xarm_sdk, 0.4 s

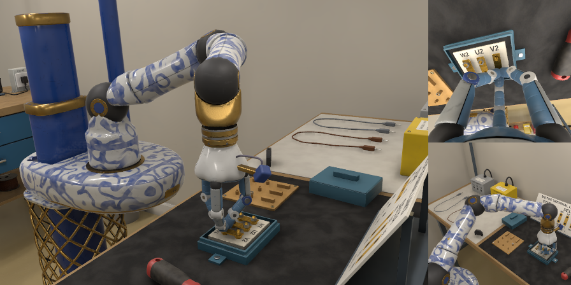R 540 -184 46, 1 0 -100, -66 -75 0, 0, tips 0 -5 144, 6 3 145, -7 3 145. Base. Camera 900 -714 402, -55 78 -31, 83 56 -5
arm.set_servo_cartesian([539.6, -183.9, 46.2, -180.0, -0.4, -41.5])
arm.set_gripper_position(0)
arm.move_thumb(0.0, -4.5, 144.3)
arm.move_index(6.2, 3.4, 144.9)
arm.move_middle(-6.6, 2.8, 144.8)
base.move(0.0, 0.0, 0.0)

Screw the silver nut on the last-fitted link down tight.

arm.set_servo_cartesian([539.8, -182.6, 35.0, -179.9, -0.3, -58.8])
arm.set_gripper_position(190)
arm.move_thumb(0.0, 17.5, 128.4)
arm.move_index(-23.8, -13.6, 117.9)
arm.move_middle(23.4, -13.2, 117.8)
